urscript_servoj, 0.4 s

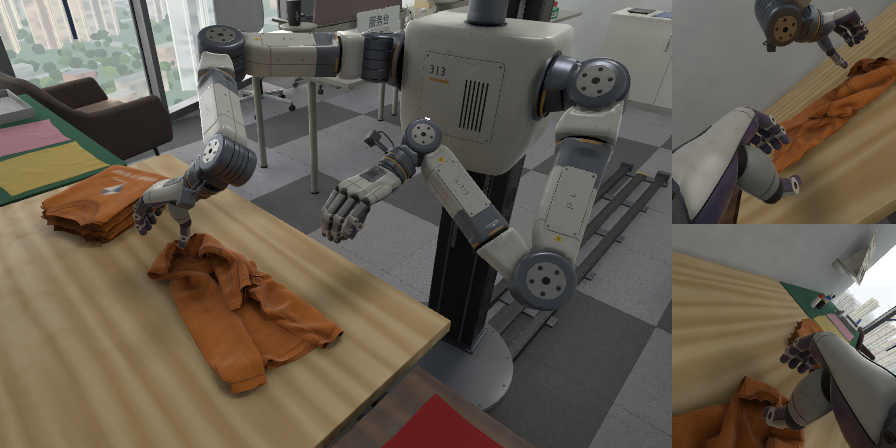R joints 96 43 -111 97 49 -100 122, 606 -344 891, 10 -22 -97, 38 -89 25, 62, tips 15 8 125, 21 85 125, 4 85 125, -13 86 122, -27 84 111. L joints 40 9 -74 131 -14 -104 60, 414 -71 907, 41 -11 -91, -88 23 -42, 44, tips 14 -17 124, 21 -76 125, 4 -76 125, -13 -77 122, -28 -78 109. Torso joints 631. Base. Camera 978 353 1387, -66 -51 -55, -61 79 0
servoj([1.6747, 0.7494, -1.9448, 1.6844, 0.8513, -1.7409, 2.1372]) # right
rq_move(90) # right
set_thumb([0.015, 0.008, 0.125]) # right
set_index([0.021, 0.085, 0.125]) # right
set_middle([0.004, 0.085, 0.125]) # right
set_ring([-0.013, 0.086, 0.122]) # right
set_little([-0.027, 0.084, 0.111]) # right
servoj([0.7019, 0.1599, -1.2933, 2.2914, -0.2468, -1.8076, 1.0442]) # left
rq_move(139) # left
set_thumb([0.014, -0.017, 0.124]) # left
set_index([0.021, -0.076, 0.125]) # left
set_middle([0.004, -0.076, 0.125]) # left
set_ring([-0.013, -0.077, 0.122]) # left
set_little([-0.028, -0.078, 0.109]) # left
set_torso([0.631])
set_base([0.000, 0.000, 0.0000])

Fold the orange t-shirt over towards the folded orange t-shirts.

servoj([1.6260, 0.7666, -1.9687, 1.6970, 0.7729, -1.6499, 2.1186]) # right
set_middle([0.004, 0.086, 0.125]) # right
set_little([-0.028, 0.087, 0.110]) # right
rq_move(138) # left
set_thumb([0.015, -0.018, 0.124]) # left
set_index([0.021, -0.075, 0.125]) # left
set_ring([-0.013, -0.076, 0.122]) # left
set_base([0.000, 0.000, 0.0003])
